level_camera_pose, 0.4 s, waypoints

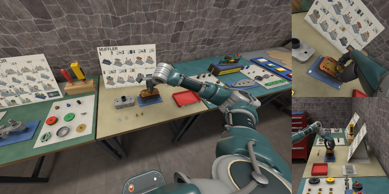R 28 449 455, 0 100 0, -27 0 96, 20, tips 15 29 124, 24 64 125, 6 65 125, -10 40 66, -22 39 60. Base. Head -16 49. Camera 548, 0 75 66, 100 0 0
R507612364500600500473500596020t500500500i500500500m500500500r500500500l500500500 B500500500 E500500

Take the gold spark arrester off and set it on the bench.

R507612364500600500473500596016i500499499m500494501
